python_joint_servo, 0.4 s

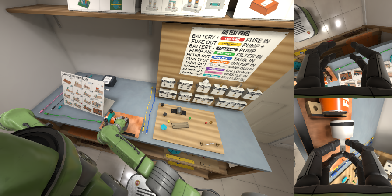R joints -68 6 54 34 111 93 -136, 436 259 72, 69 1 -72, 72 -1 69, 9, tips 19 -13 146, 18 12 147, -18 5 145, -18 -5 145. L joints 73 -25 84 61 60 -148 -121, 202 588 148, 3 11 -99, 32 94 12, 37, tips 18 27 146, 18 -27 147, -18 -26 146, -18 26 146. Torso joints 762. Base. Camera 108 22 747, 65 15 -74, 23 -97 0
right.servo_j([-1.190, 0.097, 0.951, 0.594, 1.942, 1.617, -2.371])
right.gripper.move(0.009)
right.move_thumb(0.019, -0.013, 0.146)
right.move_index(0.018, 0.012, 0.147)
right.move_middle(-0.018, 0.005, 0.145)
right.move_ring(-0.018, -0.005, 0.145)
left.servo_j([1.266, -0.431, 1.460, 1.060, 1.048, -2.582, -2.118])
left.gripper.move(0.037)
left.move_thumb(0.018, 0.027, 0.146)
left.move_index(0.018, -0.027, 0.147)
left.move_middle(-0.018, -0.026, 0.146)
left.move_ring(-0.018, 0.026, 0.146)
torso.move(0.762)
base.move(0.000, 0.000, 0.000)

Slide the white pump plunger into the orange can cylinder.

right.servo_j([-1.200, 0.131, 0.909, 0.574, 1.944, 1.586, -2.340])
right.gripper.move(0.000)
right.move_thumb(0.019, -0.001, 0.141)
right.move_index(0.019, -0.006, 0.139)
right.move_middle(-0.018, -0.008, 0.138)
right.move_ring(-0.018, 0.009, 0.138)
left.servo_j([1.267, -0.431, 1.461, 1.059, 1.050, -2.583, -2.117])
left.gripper.move(0.038)
left.move_thumb(0.018, 0.026, 0.146)
left.move_middle(-0.018, -0.027, 0.147)
left.move_ring(-0.018, 0.027, 0.146)
